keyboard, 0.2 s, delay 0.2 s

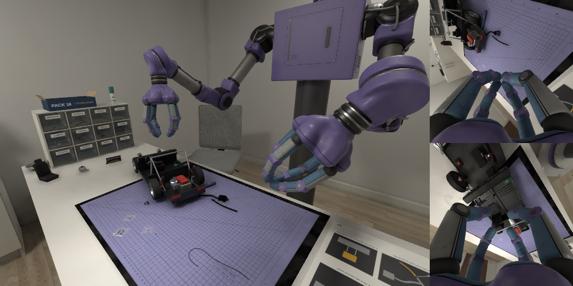R -205 193 758, 3 99 -14, 73 -11 -67, 54, tips 0 -42 179, 32 0 179, 0 32 179, -33 0 179. L 131 223 415, -62 74 26, 75 47 46, 9, tips 0 14 179, 13 0 179, 0 -14 179, -14 0 179. Camera 390, -1 31 95, 100 3 0

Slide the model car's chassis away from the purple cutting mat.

R> d3 f1 s4 k1 e4 l1 x24 thumb 0 -2 0 index -6 0 -1 middle 0 -6 -1 ring 6 0 -1 L> x1
